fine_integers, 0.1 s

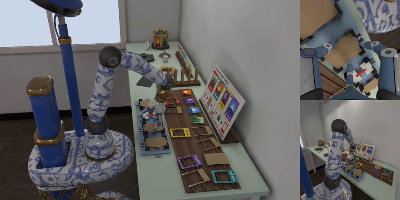R 335 111 52, -32 0 -95, -43 89 15, 79, tips 0 -48 146, 41 24 146, -41 24 146. Base. Camera 208 -1028 895, 9 85 -52, 99 -11 0
33522,11114,5239,6572,-27467,-1103,7880,0,-4762,14632,4061,2360,14632,-4124,2378,14616,0,0,0

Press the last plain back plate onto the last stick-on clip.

34895,9771,6663,5904,-27943,-1328,8470,0,-5112,14632,4410,2559,14632,-4424,2527,14616,-1,-10,-1
